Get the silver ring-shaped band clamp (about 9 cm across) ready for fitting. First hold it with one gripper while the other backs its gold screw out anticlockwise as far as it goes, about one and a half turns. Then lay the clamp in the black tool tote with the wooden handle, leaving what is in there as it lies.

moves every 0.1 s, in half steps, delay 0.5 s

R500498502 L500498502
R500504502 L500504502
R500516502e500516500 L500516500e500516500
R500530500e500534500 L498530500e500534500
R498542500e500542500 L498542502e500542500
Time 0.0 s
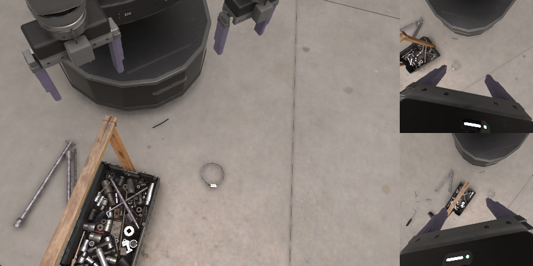C568 R461634327500600500584500554110e425555402 L538657374500600500584500555110e529558453

R498548502e500540500 L500548502e500542498
R500544502e500540500 L500546500e500540498
R500540502e502540500 L500542500e500540498
R498536500e500540500 L500536500e500540500
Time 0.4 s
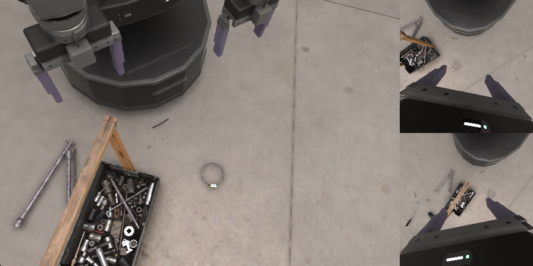C568 R461637327500600500584500554110e426556402 L538660374500600500584500555110e529560452

R500536500e500540500 L500536502e500540502
R500538502e500540500 L500538502e500540502
R500536502e500540502 L500536500e500540502
R498524500e498540502 L498524500e499538504
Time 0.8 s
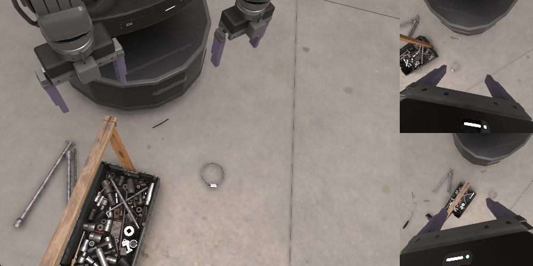C568 R461648327500600500584500555110e426565402 L538670374500600500584500555110e529569452

R498510500
R500500502 L500500502
hold
hold
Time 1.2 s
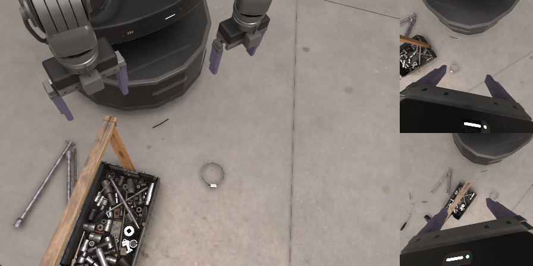C568 R461655327500600500584500554110e426574402 L538678374500600500584500555110e529578452

hold
R516520501498494500482 L501504506496504501460
R534544499496488501500 L505510513491508504460
R547562498496484501500 L508514519487512507460
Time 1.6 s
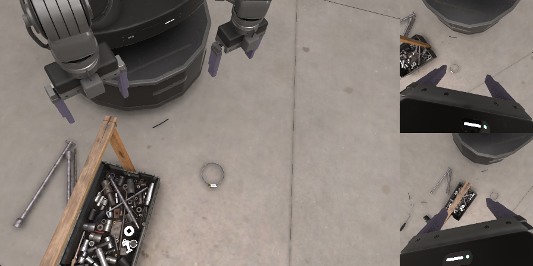C568 R461659327500600500584500554110e425579402 L538681374500600500584500555110e529583453

R559574499496480499500 L509516521483516508460
R567586498494476499500 L509518525481518508460
R573594496492474500500 L510520528479518509460
R577596496492472500500 L512520528479518507460
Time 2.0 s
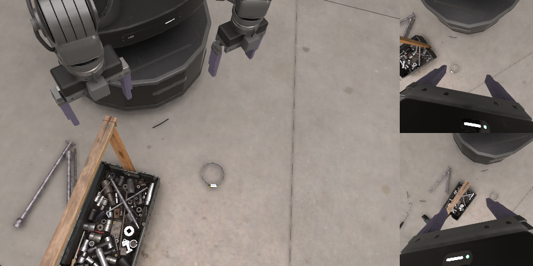C568 R464662327500600500582501557110e427579402 L539682375499600498585502553110e529582454

R577596498492472500500e576532482 L512520528479518507460
R575596498492472500500e576538482 L510520528479518507460
R575596498492472500500 L510518528479518507468
R577596496492474500500 L510518527479520507500
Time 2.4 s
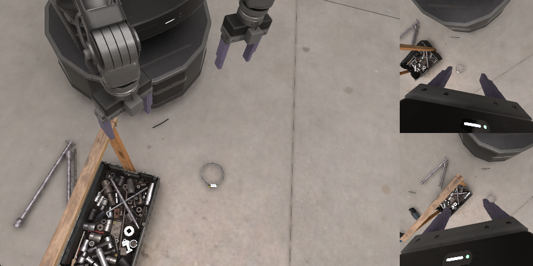C568 R477680326499600497572503570092e440581400 L541686380492599485590513541075e533582463

R577596496492474500500 L510520527477518505500
R577596496492472502500 L512520528476518503500
R577596496492472502500 L512518528476518503500
R579596495492472502500 L510518528476518503500
